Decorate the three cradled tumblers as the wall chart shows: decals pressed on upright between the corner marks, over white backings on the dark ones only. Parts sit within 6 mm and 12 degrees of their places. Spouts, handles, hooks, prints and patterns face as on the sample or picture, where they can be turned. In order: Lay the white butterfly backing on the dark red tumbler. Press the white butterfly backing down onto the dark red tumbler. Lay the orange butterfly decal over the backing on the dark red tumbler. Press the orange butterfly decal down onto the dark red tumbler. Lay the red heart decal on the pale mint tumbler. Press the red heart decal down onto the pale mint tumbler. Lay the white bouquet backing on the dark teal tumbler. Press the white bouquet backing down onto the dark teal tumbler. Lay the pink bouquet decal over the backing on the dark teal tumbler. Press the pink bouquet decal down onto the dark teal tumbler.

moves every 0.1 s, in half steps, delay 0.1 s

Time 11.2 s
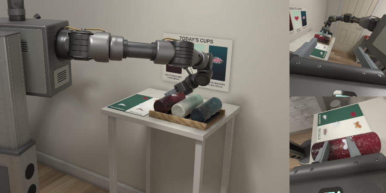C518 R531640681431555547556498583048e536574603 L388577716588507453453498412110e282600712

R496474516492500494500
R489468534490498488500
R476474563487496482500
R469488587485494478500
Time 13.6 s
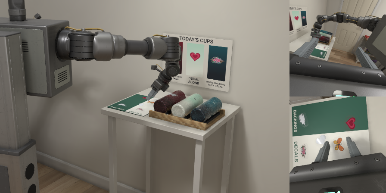C518 R508656713449582525545500590048e525576639 L389577716588507453453498412110e282600712

hold
hold
R502510498
R502520498
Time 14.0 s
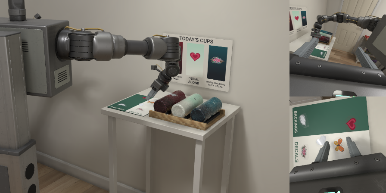C518 R508656713449582525545500590048e525576638 L389577717588507453453498412110e282600712

R500524500
R498520500
R498512500
R500506500
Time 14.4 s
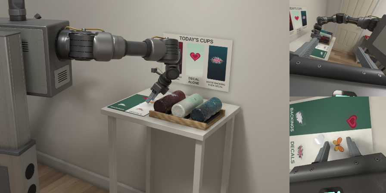C518 R508661713449582525545500590048e525578639 L389577717588507453453498412110e282600712

hold
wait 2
R500500500500500500488
hold
hold
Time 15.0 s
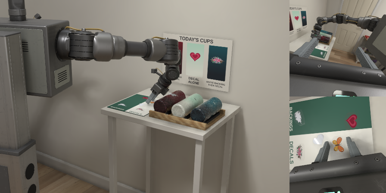C518 R508661713449582525545500590045e524579639 L389577717588507453453498412110e282600712

hold
R500500498500500500497
hold
hold
R500500500
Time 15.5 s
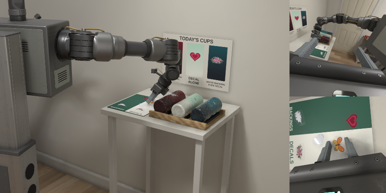C518 R508661713449582525545500590037e525579639 L389577717588507453453498412110e282600712

hold
R500496500
R502478498500502500500
R504454496500504500500
R514426486502506500500
R525412473502506500500
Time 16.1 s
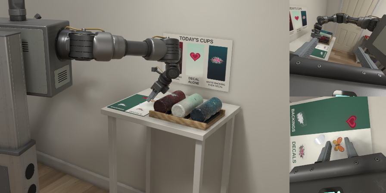C518 R508657713449582526546501589037e526577638 L389577717588507453453498412110e282600712

R543408457500508500500
R556416444500508500500
R568434430498508500500
R576452422500506500500
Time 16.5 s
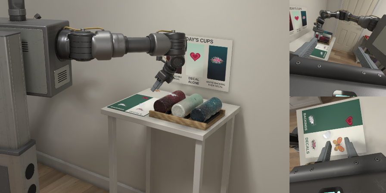C518 R515641706451582529550500587037e531568627 L389577717588507453453498412110e282600712

R574476424500506500500
R566496432500506502500
R551514448498506500500
R533524465498506500500
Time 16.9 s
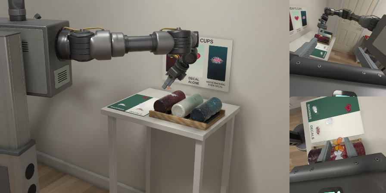C518 R529635692452582531554499584037e535565615 L389577716588507453453498412110e282600712

R516520484
R506510494
hold
hold
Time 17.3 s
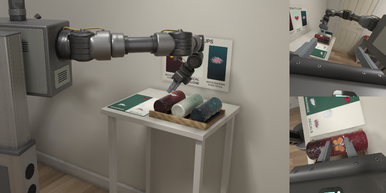C518 R534638687453582532556500583037e535566612 L389577717588507453453498412110e282600712

hold
R500506500
R500510500
R500512500
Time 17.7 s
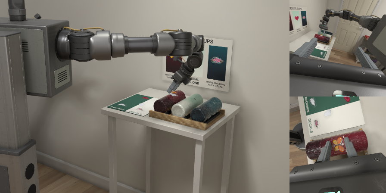C518 R534639687453582532556500583037e535566612 L389577717588507453453498412110e282600712

R500508500
hold
R500502500500500500511
hold
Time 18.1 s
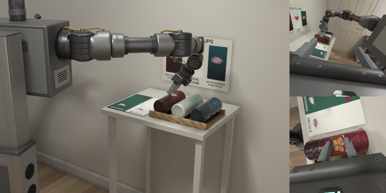C518 R534640687453582532556500583037e535567612 L389577717588507453453498412110e282600712

hold
hold
hold
hold
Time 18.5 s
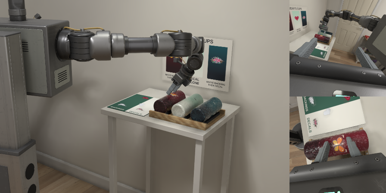C518 R534640687453582532556500583048e535567613 L389577717588507453453498412110e282600712

hold
R498494496
R494488490
R485486476
R477492465
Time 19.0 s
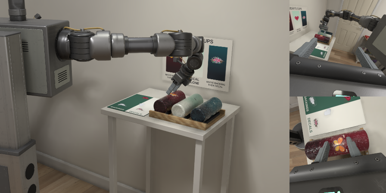C518 R533640687453582532556500583048e535567611 L389577717588507453453498412110e282600712

R481500469
R489508482
R498512496
R498514502
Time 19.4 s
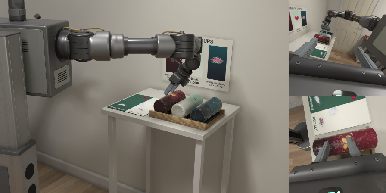C518 R530639681453582532556500583048e536567604 L389576716588507453453498412110e282600712

R500514502
R500514500
hold
R500514500
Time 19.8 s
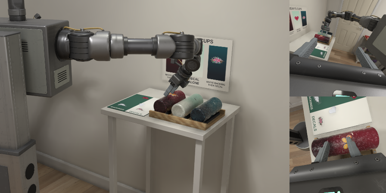C518 R530641682453582533556499583048e536568604 L389576716588507453453498412110e282600712

hold
hold
hold
R500500500
R498486502
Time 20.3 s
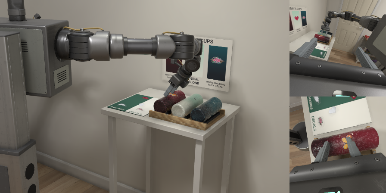C518 R530641682453582533556499583048e536568604 L388577716588507453453498412110e282600712

R490474516500502504500
R479466535504502508500
R462472561508504512500
R448482586510506514500
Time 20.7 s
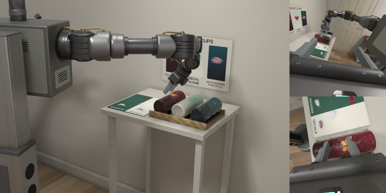C518 R529637684451581534557500582048e536567605 L389577717588507453453498412110e282600712

R439496602510506514500
R437508606510506514500
R435518608510506514500 L500500500
R437524606510506514500
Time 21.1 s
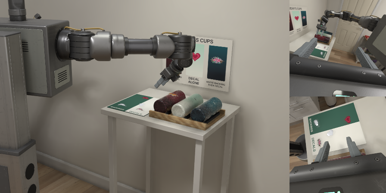C518 R518635702446574540560500580048e535570615 L389577717588507453453498412110e282600712

R437536604512506514500
R441550600512508514500
R450564585512508514500
R464570567512508512500
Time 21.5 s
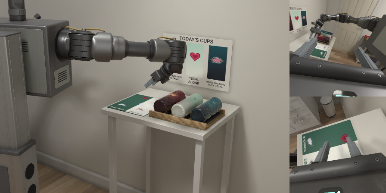C518 R506642722441565547563500578048e530578628 L389577717588507453453498412110e282600712

R479566541512506512500
R489556518510506510500
R498534504
hold
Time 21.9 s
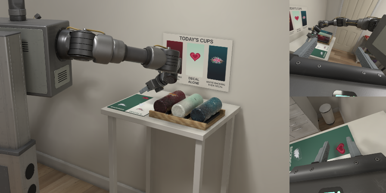C518 R500654731438557554565501576048e524589635 L389577717588507453453498412110e282600712

hold
hold
R500510500
R502520498
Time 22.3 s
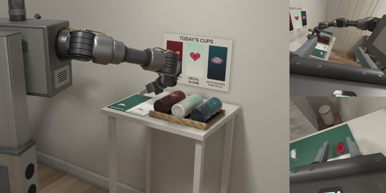C518 R500656731438556555566500575048e524591635 L389577717588507453453498412110e282600712

R500526498
R500520500
R500512500
R500506500
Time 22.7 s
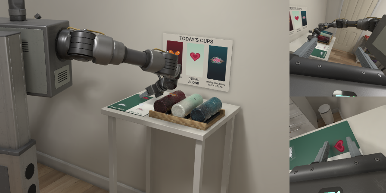C518 R500660731438556555566500575048e523593636 L389577717588507453453498412110e282600712

hold
hold
hold
R500500500500500500487
hold
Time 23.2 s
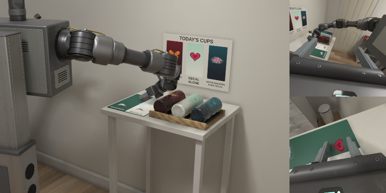C518 R500661731438556555566500575048e523593636 L389577717588507453453498412110e282600712

hold
hold
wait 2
R502476496500498500497
R508452490
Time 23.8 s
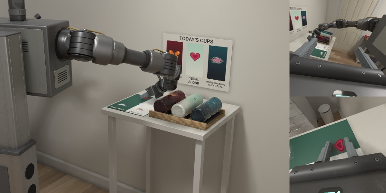C518 R500661731438556555566500575038e523593636 L389577717588507453453498412110e282600712

R525428473500496500500
R541422455500496500500
R558424436500494500500
R568436426
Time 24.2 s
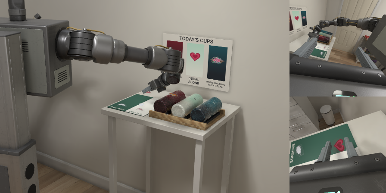C518 R504649727437556554565500576037e527586631 L389577717588507453453498412110e282600712

R576448418500496500500
R579458412500494500500
R581466410
R581472410500494502500
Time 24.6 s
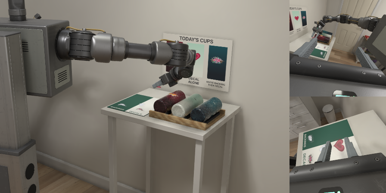C518 R518639712436556552563500578037e533578619 L389577717588507453453498412110e282600712

R583480410
R583486410500494500500
R585492409e504466494
R583496412500494500500e500470506
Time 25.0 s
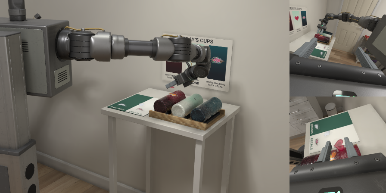C518 R534634695434556550560500580037e535572613 L389577717588507453453498412110e282600712

R578504414498494500500e498480506
R568510424498494500500
R552518442
R535522461500496500500e500522506
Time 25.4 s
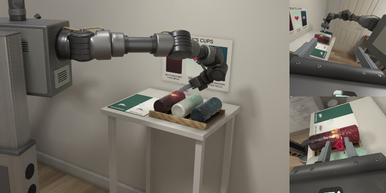C518 R550634678432556548558500582037e535568614 L389577717588507453453498412110e282600712

R517516479
R506508492
hold
hold
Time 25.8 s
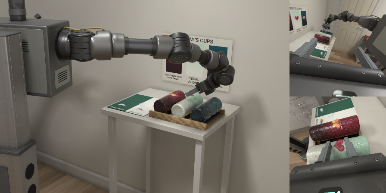C518 R555637673431556546556500583037e535571615 L389577717588507453453498412110e282600712

hold
hold
R502506500
R502512498
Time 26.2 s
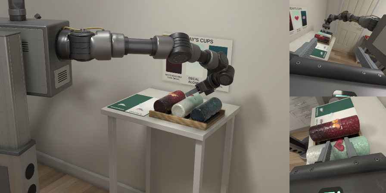C518 R554638673431556547556500583037e535571615 L389577717588507453453498412110e282600712

R502514498
R502510498
R500506500
R500502500500502500511
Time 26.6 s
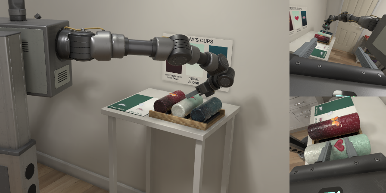C518 R555640673431556546556500583037e534573615 L389577717588507453453498412110e282600712

hold
R500500498
hold
hold
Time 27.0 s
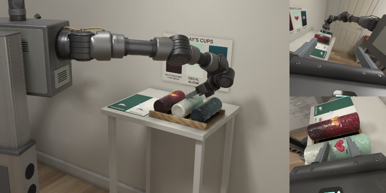C518 R555640673432556547557500582048e534573615 L389577717588507453453498412110e282600712

hold
hold
hold
hold
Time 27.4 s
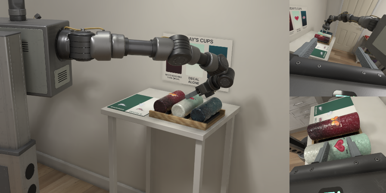C518 R555640673432556547557500582048e534573615 L389577717588507453453498412110e282600712

hold
hold
R498492498
R494486492
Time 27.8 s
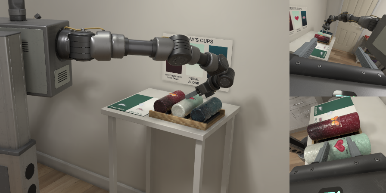C518 R555640673432556547557500582048e534573615 L389577717588507453453498412110e282600712

R487486476
R479494463
R483502466
R489506482
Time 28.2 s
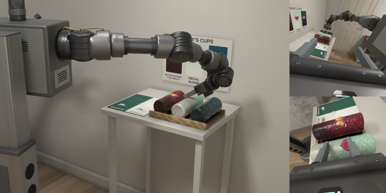C518 R552638668432556547557500582048e536569609 L389577717588507453453498412110e282600712

R498510496
R498514502
R500514502
R500514500
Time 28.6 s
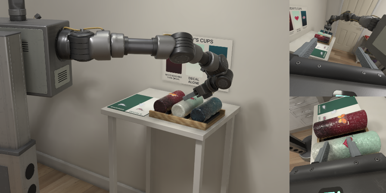C518 R552640667432556547557500582048e536569606 L389577717588507453453498412110e282600712

hold
R500514500
hold
hold
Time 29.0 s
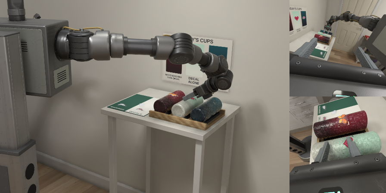C518 R551640667432555548557499582048e536570606 L388576716588507453453498412110e282600712

hold
R500500498
R502488500
R502484512496510498500
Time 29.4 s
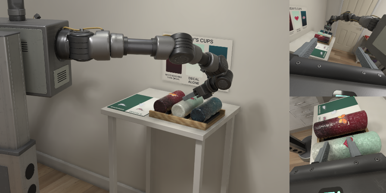C518 R551640667432555548557499582048e536570606 L389577716588507453453498412110e282600712

R503486522494522496500
R497488532494532494500
R493486538494538492500
R485486544494542492500
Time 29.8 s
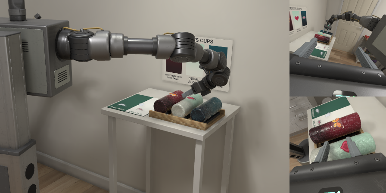C518 R551638672441559555568500573048e537567600 L389577717588507453453498412110e282600712

R479488545492544492500
R469490541492544494500
R463490539492542496500
R459492533494542496500
